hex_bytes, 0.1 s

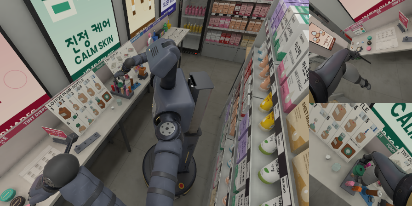R -298 747 931, 0 100 -1, -97 0 25, 34, tips 15 22 124, 24 72 125, 6 71 125, -10 42 56, -22 42 51. L -333 547 133, 0 100 0, 100 0 7, 96, tips 15 12 123, 21 -106 124, 4 -106 125, -13 -107 122, -28 -104 102. Base. Camera 1731, -2 72 69, 100 3 0

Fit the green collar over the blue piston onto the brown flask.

6EC7BB7C180B80385BCB4800800800800800800800800800800800800800800800800800800800800800000800800800800800800800800800800800800800800800800800800
